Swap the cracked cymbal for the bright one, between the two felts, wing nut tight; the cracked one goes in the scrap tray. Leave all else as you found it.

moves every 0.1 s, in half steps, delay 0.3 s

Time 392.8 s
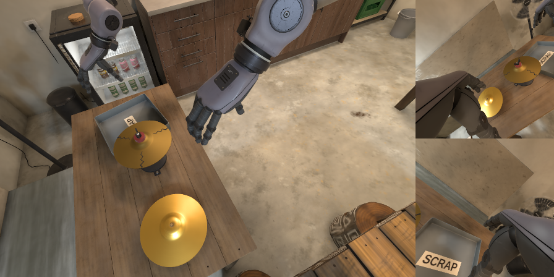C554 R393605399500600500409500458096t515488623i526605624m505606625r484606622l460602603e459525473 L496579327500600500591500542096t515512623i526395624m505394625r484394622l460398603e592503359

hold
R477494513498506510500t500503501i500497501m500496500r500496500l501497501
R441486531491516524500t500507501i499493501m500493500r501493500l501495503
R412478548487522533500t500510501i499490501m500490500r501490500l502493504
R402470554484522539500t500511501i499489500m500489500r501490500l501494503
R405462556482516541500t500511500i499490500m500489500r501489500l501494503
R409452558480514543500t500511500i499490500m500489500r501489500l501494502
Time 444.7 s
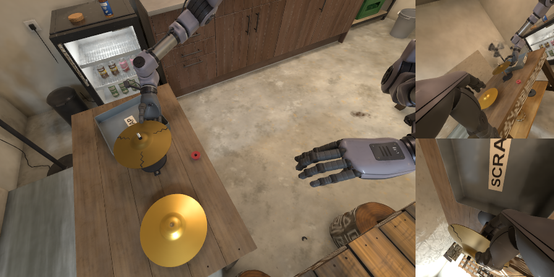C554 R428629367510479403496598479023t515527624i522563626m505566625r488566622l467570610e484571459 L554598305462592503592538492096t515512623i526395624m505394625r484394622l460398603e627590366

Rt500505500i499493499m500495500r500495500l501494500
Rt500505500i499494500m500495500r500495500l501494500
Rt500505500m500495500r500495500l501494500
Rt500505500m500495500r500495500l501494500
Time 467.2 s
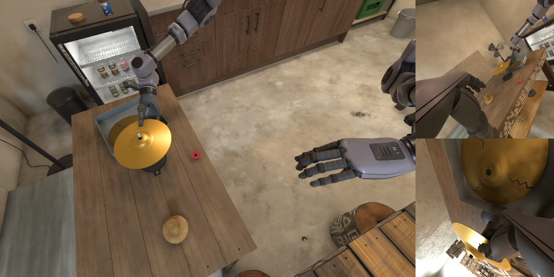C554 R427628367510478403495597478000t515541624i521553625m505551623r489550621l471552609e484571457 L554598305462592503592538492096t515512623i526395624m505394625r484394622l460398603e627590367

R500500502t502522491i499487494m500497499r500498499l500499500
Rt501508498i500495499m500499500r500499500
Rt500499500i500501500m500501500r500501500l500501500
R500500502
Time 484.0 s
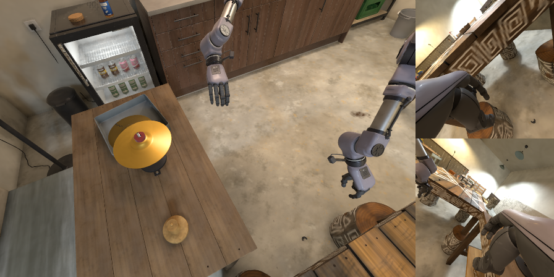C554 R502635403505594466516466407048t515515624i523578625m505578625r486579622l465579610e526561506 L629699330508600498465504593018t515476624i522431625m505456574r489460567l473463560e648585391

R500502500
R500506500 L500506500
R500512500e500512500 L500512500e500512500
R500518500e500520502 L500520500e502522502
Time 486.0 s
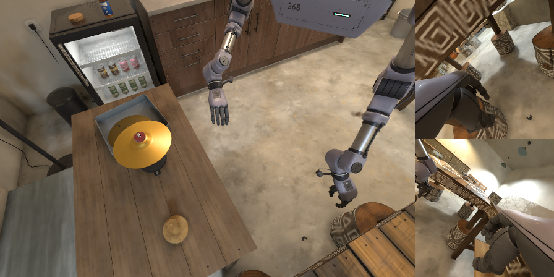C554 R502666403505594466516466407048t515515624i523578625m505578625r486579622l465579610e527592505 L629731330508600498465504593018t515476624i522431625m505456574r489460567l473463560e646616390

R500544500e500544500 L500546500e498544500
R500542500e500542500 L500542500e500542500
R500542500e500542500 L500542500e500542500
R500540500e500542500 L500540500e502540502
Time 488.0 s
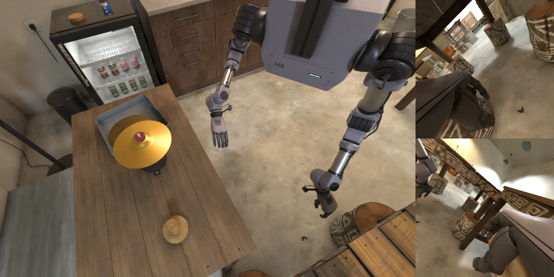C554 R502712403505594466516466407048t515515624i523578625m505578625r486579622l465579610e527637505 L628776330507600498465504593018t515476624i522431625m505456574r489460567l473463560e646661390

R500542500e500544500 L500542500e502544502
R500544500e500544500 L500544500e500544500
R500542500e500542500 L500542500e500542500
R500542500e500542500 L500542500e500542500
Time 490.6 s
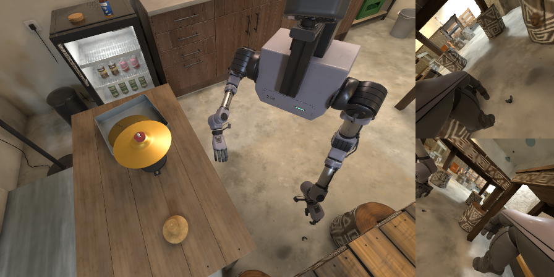C554 R502750403505594466516466407048t515515624i523578625m505578625r486579622l465579610e527675505 L628814330507600498465504593018t515476624i522431625m505456574r489460567l473463560e646699390

R500544500e500544500 L500544500e500544500
R500542500e500542500 L498542500e500544500
R500542500e500542500 L500542500e500542500
R500540500e500540500 L500540500e500540500
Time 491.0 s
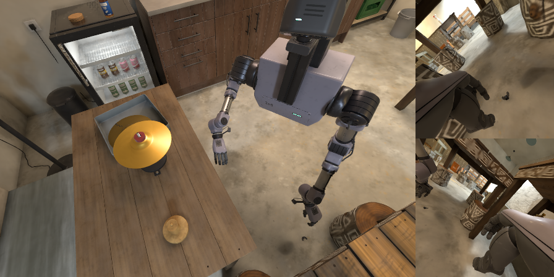C554 R502759403505594466516466407048t515515624i523578625m505578625r486579622l465579610e527685505 L629824330507600498465504593018t515476624i522431625m505456574r489460567l473463560e646708390

R500540500e500542500 L502540500e502542502
R500542500e500542500 L500540500e502542502
R500542500e500542500 L500542500e502542500
R500542500e500542500 L500542500e500542500
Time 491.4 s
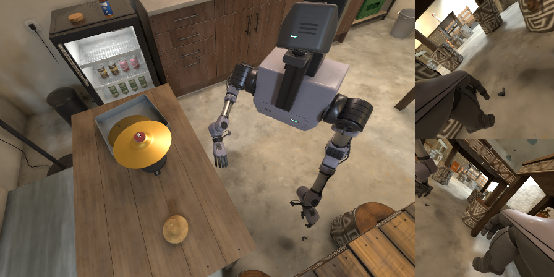C554 R502768403505594466516466407048t515515624i523578625m505578625r486579622l465579610e527693505 L628832330507600498465504593018t515476624i522431625m505456574r489460567l473463560e646717390

R500534500e498538504 L500536500e504540504
R500524500e496530506 L500524500e510532506
R500514500e498518504 L500512502e508518506
hold
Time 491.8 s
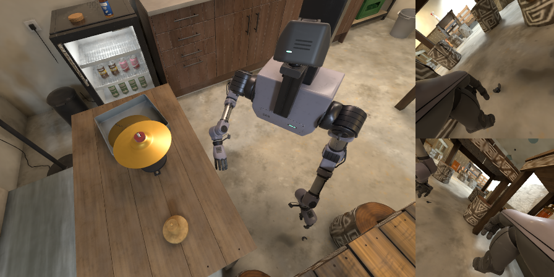C554 R502776403505594466516466407048t515515624i523578625m505578625r486579622l465579610e527702505 L628841330508600498465504593018t515476624i522431625m505456574r489460567l473463560e647726390

hold
L498502498
hold
R500500500 L500502498
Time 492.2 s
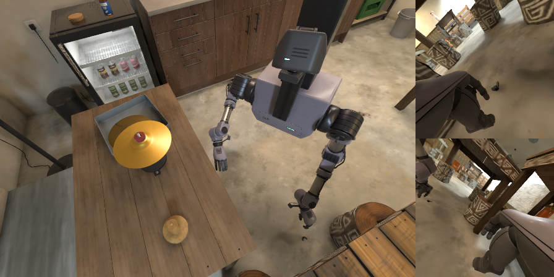C554 R502778403505594466516466407048t515515624i523578625m505578625r486579622l465579610e526704506 L629842330508600498465504593018t515476624i522431625m505456574r489460567l473463560e648728391

L503504488500498502500
L503508472500494502500
L502512454500490504500
L503514440500486506500
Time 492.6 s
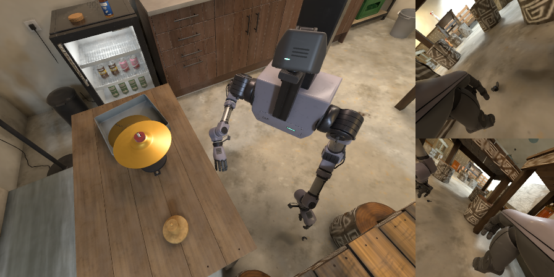C554 R502778403505594466516466407048t515515624i523578625m505578625r486579622l465579610e526704506 L629842329507600498464504593018t515476624i522431625m505456574r489460567l473463560e648728390

L503516432500484506500
L505516436500486506500
L504518454500488506500
L503522472
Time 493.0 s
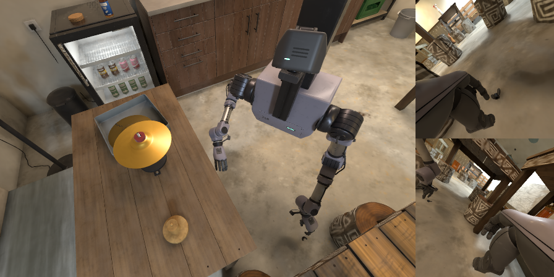C554 R502778403505594466516466407048t515515624i523578625m505578625r486579622l465579610e526704506 L629845318504600498456503590018t515476624i522431625m505456574r489460567l473463560e645730379

L501516488500496502500
hold
hold
L500500500
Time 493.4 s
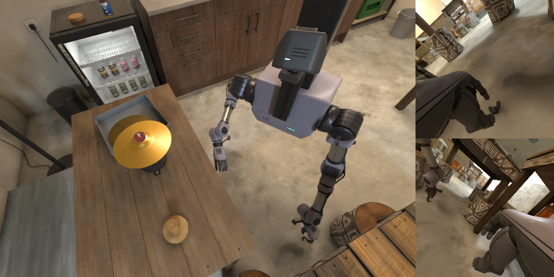C554 R502778403505594466516466407048t515515624i523578625m505578625r486579622l465579610e527704506 L630849311501600498450502587018t515476624i522431625m505456574r489460567l473463560e640732370

hold
hold
hold
hold
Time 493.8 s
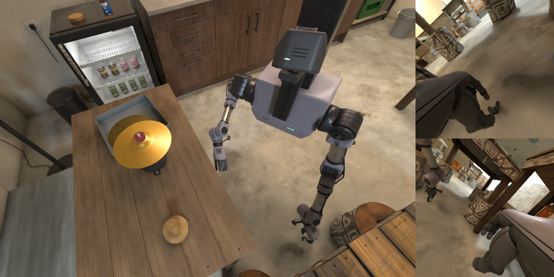C554 R502778403505594466516466407048t515515624i523578625m505578625r486579622l465579610e526704506 L630849311501600498450502587018t515476624i522431625m505456574r489460567l473463560e640732370

L500514500
L502526500
L500532500
L498528500
L498518500
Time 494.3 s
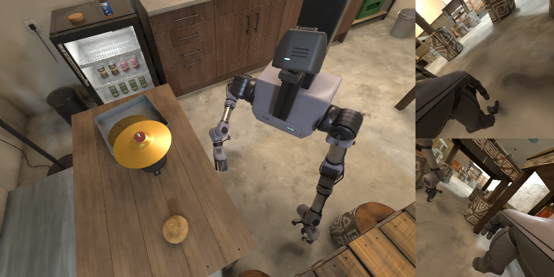C554 R502778403505594466516466407048t515515624i523578625m505578625r486579622l465579610e526704506 L630852311500600498450502587018t515476624i522431625m505456574r489460567l473463560e637732368

hold
hold
L502502504
hold
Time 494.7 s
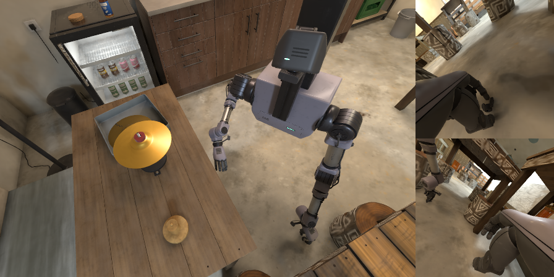C554 R502778403505594466516466407048t515515624i523578625m505578625r486579622l465579610e526704506 L629856310500600498450501587018t515477624i522431625m505456574r489460567l473463560e631733363

hold
Lt500497500i500503500
Lt500496500i500505500
hold
Lt500496500i500505500
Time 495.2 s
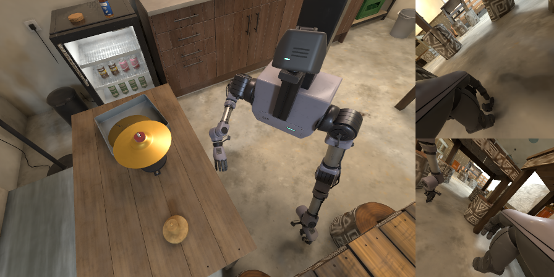C554 R502778403505594466516466407048t515515624i523578625m505578625r486579622l465579610e527704506 L630856310500600499450501587018t515476624i522431626m505456574r489460567l473463560e632733363

Lt500496500i499505500
Lt500496500
Lt500495500i499505500
Lt500494500i499505500
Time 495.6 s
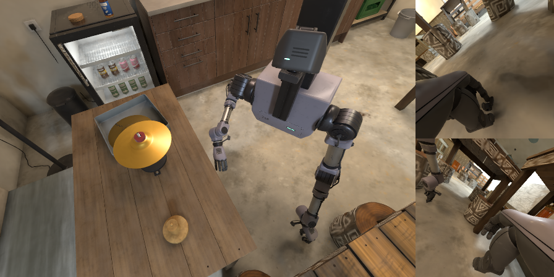C554 R502778403505594466516466407048t515515624i523578625m505578625r486579622l465579610e526704506 L629856311500600499450501587013t515475624i522438626m505456574r489460567l473463560e632733363

Li499505500
Lt501493500i500506500
Lt501492500i500506500
Lt501491499i500506499
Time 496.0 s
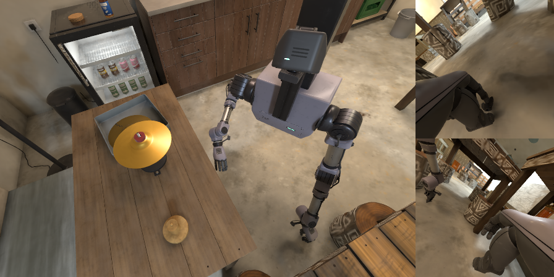C554 R502778403505594466516466407048t515515624i523578625m505578625r486579622l465579610e526704506 L629855311500600499450501587009t514474625i521443626m505456574r489460567l473463560e632733363

Lt501490499i500504499
Lt501489499
Lt501492498i500502499r500500499
Lt502487496i499507497m500500499r500500498l500500498
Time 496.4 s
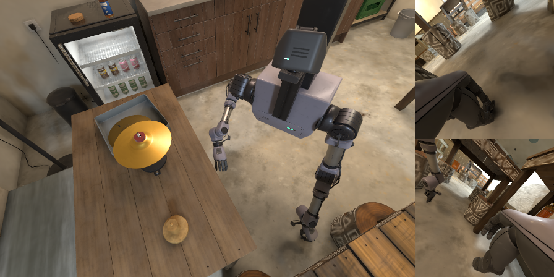C554 R502778403505594466516466407048t515515624i523578625m505578625r486579622l465579610e526704506 L629855311499600499450500587005t514473626i521450625m505456574r489460567l473463560e632733363

L508502500t503481494i499512495m500500497r500500497l500500497
L506494500t503479494i499513494r500500497
L508486498m500500497r500500497l500500497
L504478498t503487497i499511495m500500497r500500497
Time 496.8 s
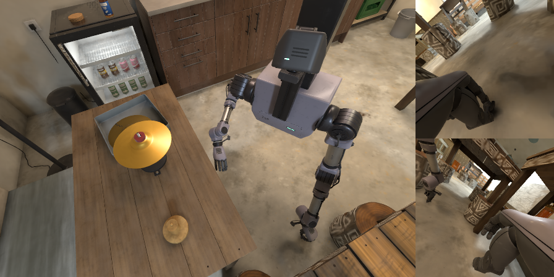C554 R502778403505594466516466407048t515515624i523578625m505578625r486579622l465579610e527704506 L629856311499600499450500587003t514472625i521451625m505456573r489460565l473463558e632733364

L502476500t503493498i499507497m500500497r500500497l500500498
L500476502t504494499i500506498m500500497r500500497l500500498
L500480500i500507498m500500497r500499497l500499498
L498484498m500500497
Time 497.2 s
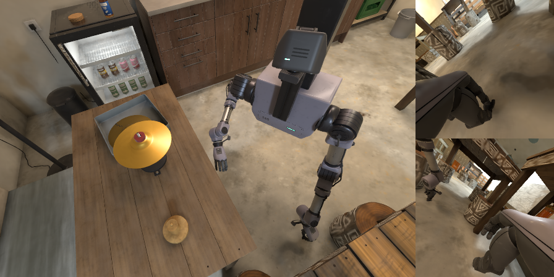C554 R502778403505594466516466407048t515515624i523578625m505578625r486579622l465579610e526704506 L630852311501600498450502587000t512467624i521450625m505456569r489460561l473463555e637732368

Lt502493498m500499498r500499499l500499499
L500496500
hold
hold
